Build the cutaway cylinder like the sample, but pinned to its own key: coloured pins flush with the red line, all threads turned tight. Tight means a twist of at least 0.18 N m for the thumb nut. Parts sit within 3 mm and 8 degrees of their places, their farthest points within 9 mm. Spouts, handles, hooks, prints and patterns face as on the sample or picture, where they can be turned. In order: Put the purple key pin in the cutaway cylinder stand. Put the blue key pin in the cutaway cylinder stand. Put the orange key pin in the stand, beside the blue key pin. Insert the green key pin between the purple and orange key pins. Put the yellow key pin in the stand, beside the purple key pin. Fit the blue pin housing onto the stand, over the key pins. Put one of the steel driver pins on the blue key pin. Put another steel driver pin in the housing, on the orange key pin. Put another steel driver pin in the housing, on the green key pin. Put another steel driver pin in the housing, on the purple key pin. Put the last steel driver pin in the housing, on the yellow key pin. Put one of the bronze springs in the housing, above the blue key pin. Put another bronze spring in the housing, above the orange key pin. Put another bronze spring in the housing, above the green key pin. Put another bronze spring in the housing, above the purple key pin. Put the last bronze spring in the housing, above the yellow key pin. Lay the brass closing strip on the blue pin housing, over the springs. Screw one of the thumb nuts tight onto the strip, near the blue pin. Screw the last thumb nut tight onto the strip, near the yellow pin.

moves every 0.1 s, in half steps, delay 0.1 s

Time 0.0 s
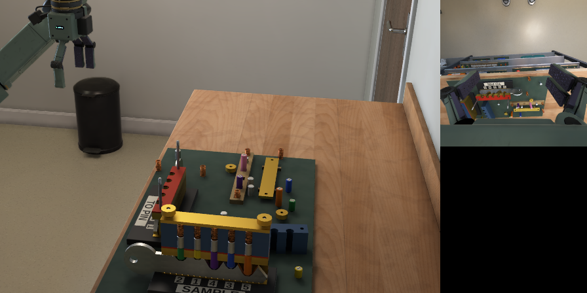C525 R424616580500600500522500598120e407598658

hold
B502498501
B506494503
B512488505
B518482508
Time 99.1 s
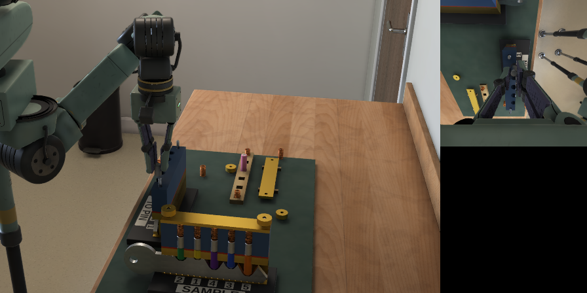C525 R474638526500600500401500515011e460604611

hold
hold
hold
R500502500
R499506499
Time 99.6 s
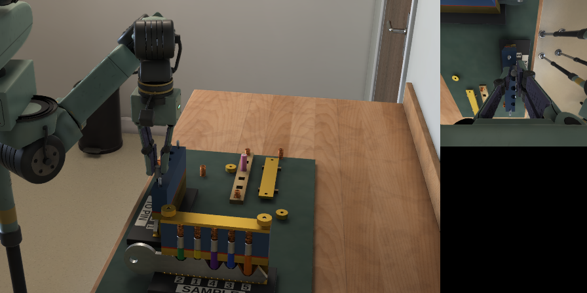C525 R474639526500600500401500515011e460604611

R499510499
R501510499
R501510499
R500510500
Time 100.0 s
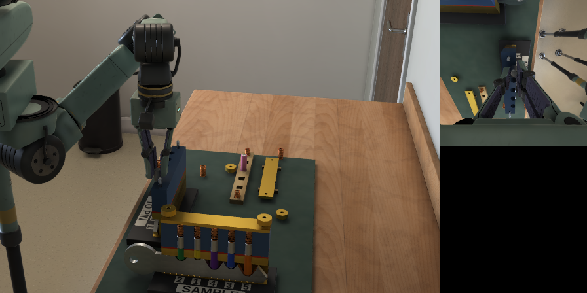C525 R474641525500600500401500515011e460605611

R500512500
R500510500
R500508500
R500506500
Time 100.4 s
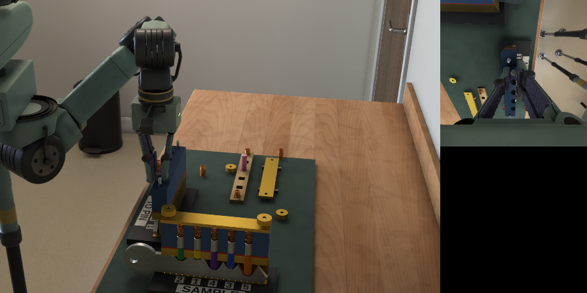C525 R474643525500600500401500515011e461606612

R500504500500500500511
R500500500
hold
hold
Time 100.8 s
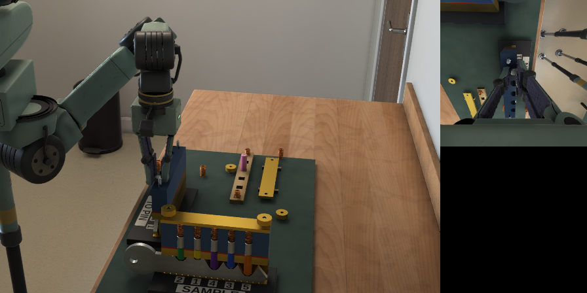C525 R474644525500600500401500515013e461606612

hold
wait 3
R501490501
R504480504
R514478520
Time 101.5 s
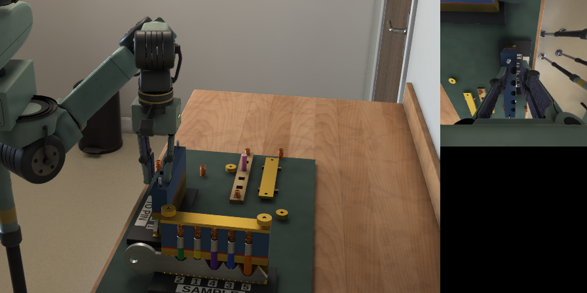C525 R474644525500600500401500515023e461606612

R529484538
R548494560
R560504573
R567510582
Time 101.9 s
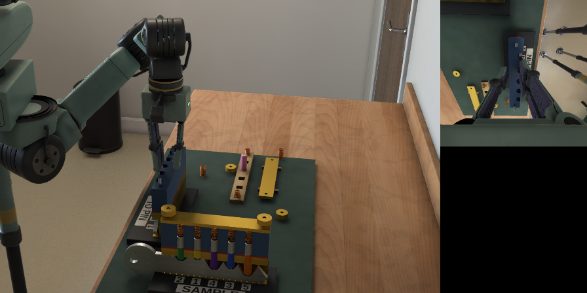C525 R479640533500600500401500515023e459608616

R570514585e479536541
R569516587e463512537
R570520588e464508532
R572520590e464502527
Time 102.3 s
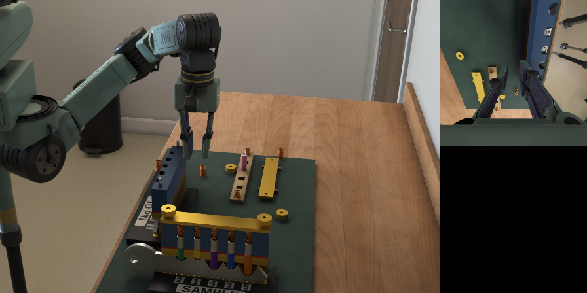C525 R494643550499600500401499515023e454615624

R570522585e469498520
R573524588e480506517
R570524585
R570526585
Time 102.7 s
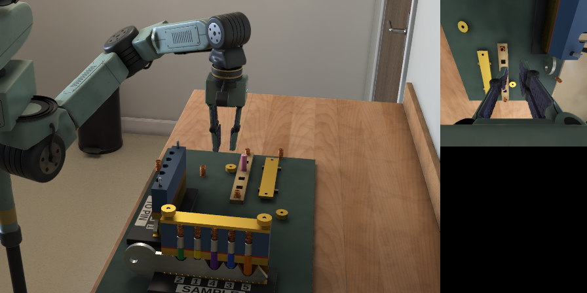C525 R509647568499600500401499515023e449616628

R570528585e499510504
R570530585e499496499
R569528584e507500496
R570530582
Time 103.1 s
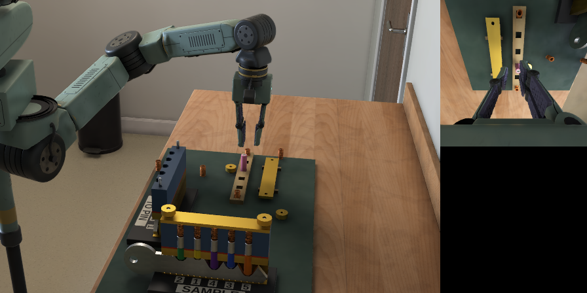C525 R523653586499600500401499515023e449619630

R569534578
R565536571
R555534558
R539532543
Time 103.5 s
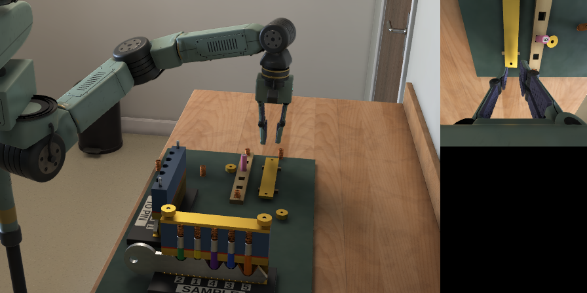C525 R535659601499600499401499515023e454623628

R524528530
R513520516
R506512506
hold
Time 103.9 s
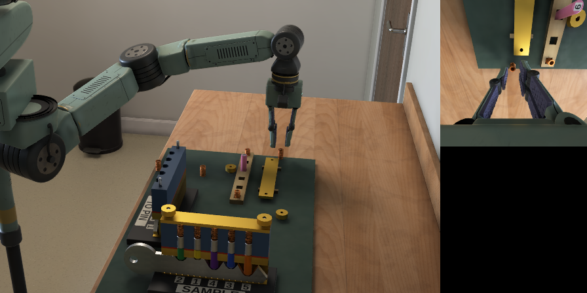C525 R542665610499600500401499515023e457626627

hold
hold
R500508500
R503516500
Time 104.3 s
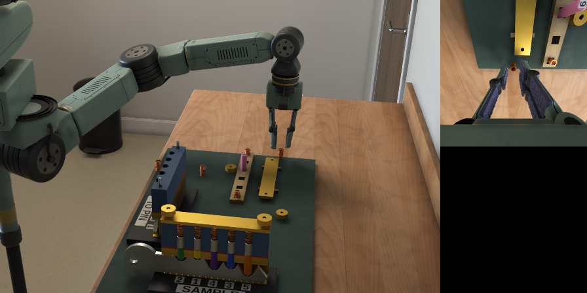C525 R543666610500600500401500515023e457626627

R503522500
R501522499
R500516500
R500510503
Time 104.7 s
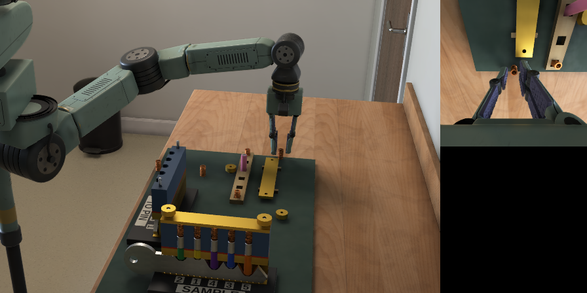C525 R543671610500600500401500515023e457628628

hold
R500502500
R501500499500502500486
hold
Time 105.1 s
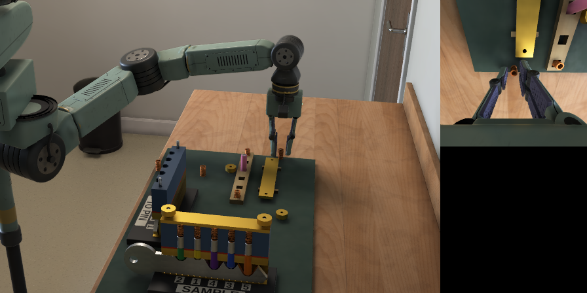C525 R543671611500600500401500515023e456629628

R500500500500500500500
hold
hold
hold
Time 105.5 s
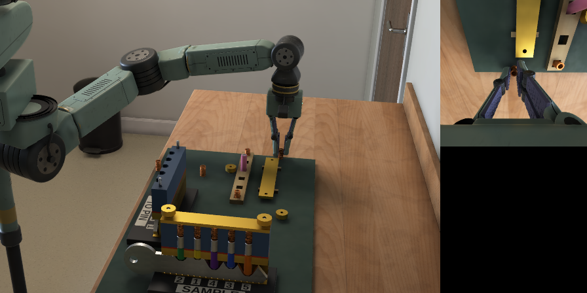C525 R543671611500600500401500515012e457629628

R500498500500500500496
R499486499
R496472496
R485456487
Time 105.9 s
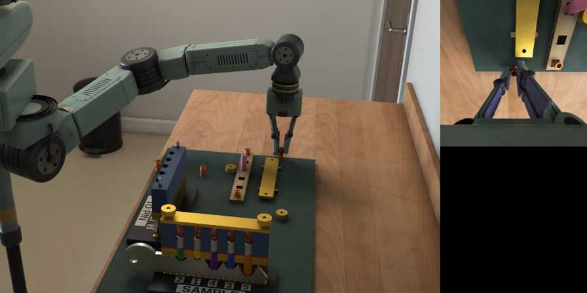C525 R543670610500600500401500515011e457629628

R470448476
R452442460
R438438449
R430438440
